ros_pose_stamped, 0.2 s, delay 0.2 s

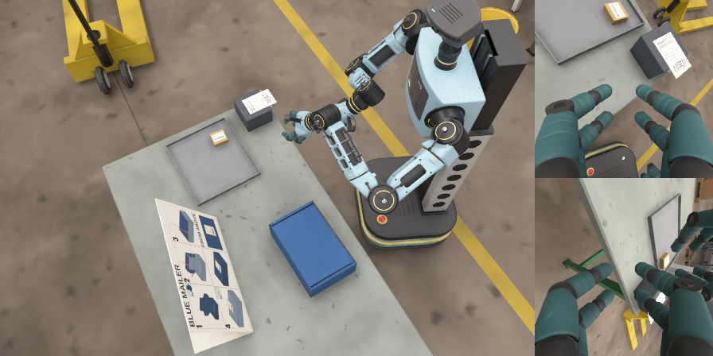R 434 44 122, 73 10 -68, 68 2 73, 24, tips 18 -20 131, 19 20 131, -19 20 131, -19 -20 131. L 551 61 160, 51 -39 -77, -19 -92 34, 26, tips 18 21 131, 19 -21 131, -19 -21 131, -19 21 131. Base. Camera 586 1021 1530, 3 -49 -87, -100 5 -7
right_pose: {position: {x: 0.4344, y: 0.0435, z: 0.1216}, orientation: {x: 0.628, y: 0.667, z: 0.310, w: 0.252}}
right_gripper: {position: 0.0243}
right_thumb: {thumb_x: 0.0184, thumb_y: -0.0203, thumb_z: 0.1310}
right_index: {index_x: 0.0186, index_y: 0.0202, index_z: 0.1310}
right_middle: {middle_x: -0.0186, middle_y: 0.0204, middle_z: 0.1311}
right_ring: {ring_x: -0.0186, ring_y: -0.0198, ring_z: 0.1309}
left_pose: {position: {x: 0.5505, y: 0.0613, z: 0.1602}, orientation: {x: 0.939, y: -0.044, z: 0.280, w: 0.195}}
left_gripper: {position: 0.0257}
left_thumb: {thumb_x: 0.0185, thumb_y: 0.0210, thumb_z: 0.1313}
left_index: {index_x: 0.0186, index_y: -0.0209, index_z: 0.1313}
left_middle: {middle_x: -0.0186, middle_y: -0.0213, middle_z: 0.1310}
left_ring: {ring_x: -0.0186, ring_y: 0.0214, ring_z: 0.1310}
base: {forward: 0.0000, left: 0.0000, turn_left: 0.000}

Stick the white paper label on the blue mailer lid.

right_pose: {position: {x: 0.4871, y: -0.0303, z: 0.1042}, orientation: {x: 0.553, y: 0.676, z: 0.407, w: 0.270}}
right_thumb: {thumb_x: 0.0183, thumb_y: -0.0203, thumb_z: 0.1310}
right_index: {index_x: 0.0186, index_y: 0.0203, index_z: 0.1310}
right_middle: {middle_x: -0.0186, middle_y: 0.0209, middle_z: 0.1310}
right_ring: {ring_x: -0.0186, ring_y: -0.0199, ring_z: 0.1309}
left_pose: {position: {x: 0.5506, y: 0.0603, z: 0.1602}, orientation: {x: 0.939, y: -0.044, z: 0.280, w: 0.195}}
left_gripper: {position: 0.0259}
left_thumb: {thumb_x: 0.0185, thumb_y: 0.0218, thumb_z: 0.1312}
left_index: {index_x: 0.0186, index_y: -0.0208, index_z: 0.1313}
left_middle: {middle_x: -0.0186, middle_y: -0.0214, middle_z: 0.1311}
base: {forward: -0.0001, left: 0.0000, turn_left: 0.000}
